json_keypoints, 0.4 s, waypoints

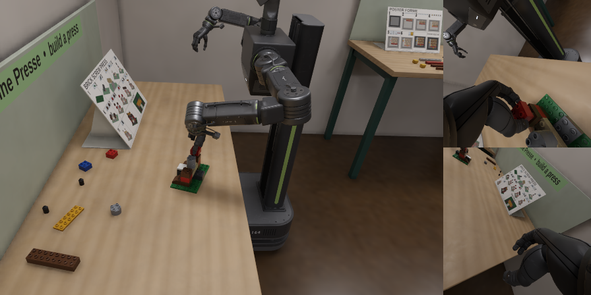R 311 -439 202, 0 0 -100, 82 57 0, 40, tips 13 13 105, 20 65 105, 5 65 105, -9 34 55, -18 33 50. L 335 382 91, 20 3 -98, 30 95 9, 26, tips 13 -20 104, 19 -58 105, 6 -59 105, -9 -35 47, -18 -35 43. Base. Camera 361 1317 737, -10 -82 -56, -99 7 8
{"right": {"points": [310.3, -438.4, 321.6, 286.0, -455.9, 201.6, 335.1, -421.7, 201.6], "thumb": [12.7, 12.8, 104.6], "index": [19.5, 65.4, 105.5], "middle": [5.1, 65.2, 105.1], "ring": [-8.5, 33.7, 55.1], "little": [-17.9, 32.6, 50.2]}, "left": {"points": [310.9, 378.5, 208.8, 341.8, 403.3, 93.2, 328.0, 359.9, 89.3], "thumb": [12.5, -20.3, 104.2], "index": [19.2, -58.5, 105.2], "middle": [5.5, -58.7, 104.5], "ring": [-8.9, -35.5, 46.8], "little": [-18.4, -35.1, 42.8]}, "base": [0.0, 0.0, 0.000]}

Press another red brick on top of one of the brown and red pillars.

{"right": {"points": [310.2, -438.4, 321.6, 285.8, -455.9, 201.6, 334.9, -421.7, 201.6], "thumb": [12.7, 12.9, 104.6], "middle": [5.1, 65.9, 105.7], "ring": [-8.6, 33.8, 54.8], "little": [-17.3, 32.6, 49.5]}, "left": {"points": [310.9, 378.4, 201.9, 339.6, 396.7, 85.8, 330.2, 367.5, 82.9], "thumb": [15.9, -53.3, 90.1], "index": [17.4, -39.9, 98.8], "middle": [4.7, -42.0, 97.6], "ring": [-9.1, -35.7, 46.6], "little": [-18.0, -35.1, 42.7]}, "base": [-0.1, -0.2, 0.000]}
